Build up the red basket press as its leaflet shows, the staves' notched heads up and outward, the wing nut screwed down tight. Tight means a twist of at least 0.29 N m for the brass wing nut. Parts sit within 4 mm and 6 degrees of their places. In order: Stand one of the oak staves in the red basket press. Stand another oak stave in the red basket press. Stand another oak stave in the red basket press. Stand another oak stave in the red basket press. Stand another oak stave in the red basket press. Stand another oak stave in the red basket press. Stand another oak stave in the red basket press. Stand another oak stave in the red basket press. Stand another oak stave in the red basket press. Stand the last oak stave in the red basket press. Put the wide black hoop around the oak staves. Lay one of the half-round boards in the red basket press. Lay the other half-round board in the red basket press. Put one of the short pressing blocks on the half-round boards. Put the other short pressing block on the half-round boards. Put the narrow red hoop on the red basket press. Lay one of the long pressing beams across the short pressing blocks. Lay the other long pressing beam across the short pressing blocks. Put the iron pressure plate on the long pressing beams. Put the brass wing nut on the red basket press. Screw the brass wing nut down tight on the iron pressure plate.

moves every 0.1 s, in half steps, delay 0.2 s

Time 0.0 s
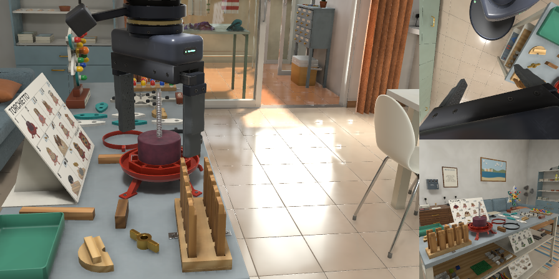C521 R482552378500600500428500569110e401490352

hold
B500499501
B501496504
B503492507
B504489511
B505485515
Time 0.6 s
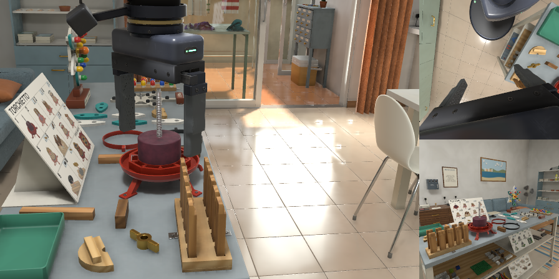C521 R483552378500600500427500568110e403490352

B506481519
B508477523
B509474526
B510471529
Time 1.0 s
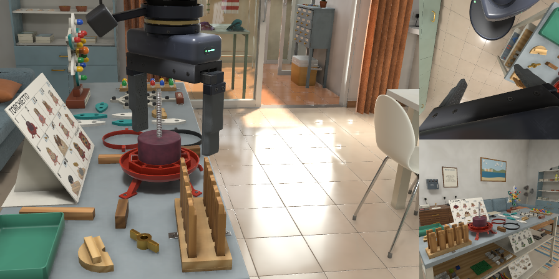C521 R489552379500600500423500564110e410490348

B512467533
B513464536
B514461539
B516457543
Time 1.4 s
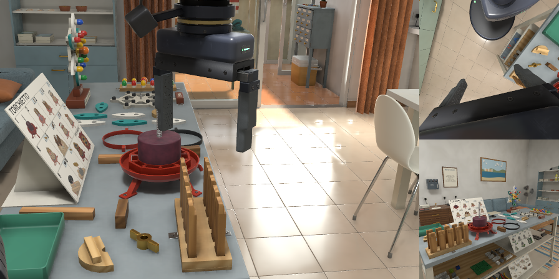C521 R499552382500600500417500556110e424490343

B517455546
B518451549
B519449551
B520447553
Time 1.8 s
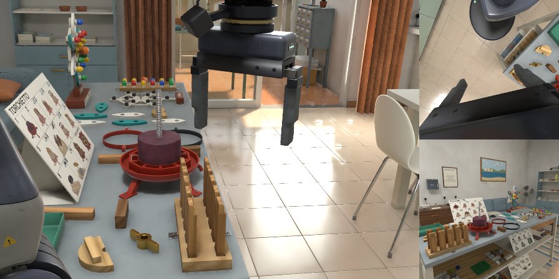C521 R512552388500600500410500544110e444490339

B521444557
B522442559
B523441559
B524439561
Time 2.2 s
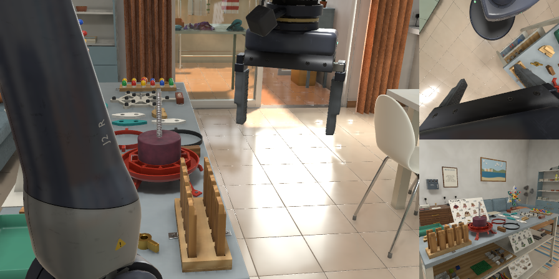C521 R528552397500600500404500528110e468490337

B524438563
B525436565
B526434567
B526433568
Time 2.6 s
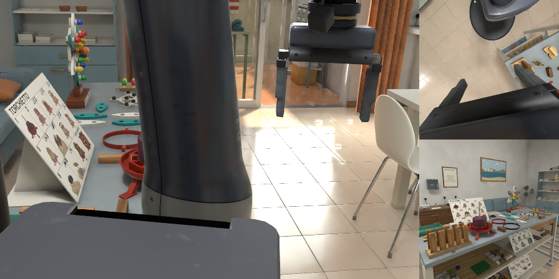C521 R543552410500600500400500508110e496490340

B527432569
B528430571
B528430571
B527431570
